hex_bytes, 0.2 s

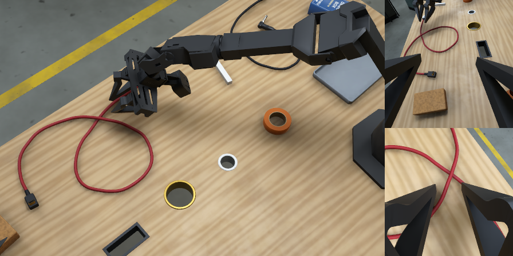R -153 932 638, -61 79 -8, -21 -6 98, 30. L -323 809 308, 62 48 63, 61 22 -76, 66. Camera 1798, 1 85 53, 100 -2 0

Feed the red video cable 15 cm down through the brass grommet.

80780681280080080089F800800800800800800000
